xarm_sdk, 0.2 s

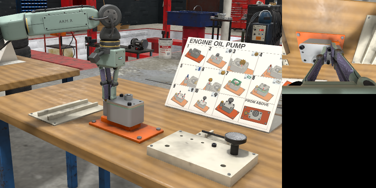R 681 275 119, 0 -1 -100, -48 88 -1, 10. Base. Camera 334 -716 420, 40 87 -28, 91 -41 1
arm.set_servo_cartesian([680.6, 274.8, 118.8, -179.7, -0.1, -151.5])
arm.set_gripper_position(70)
base.move(0.0, 0.0, 0.0)

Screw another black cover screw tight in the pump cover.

arm.set_servo_cartesian([679.4, 275.5, 117.8, -179.7, -0.1, -181.0])
arm.set_gripper_position(44)
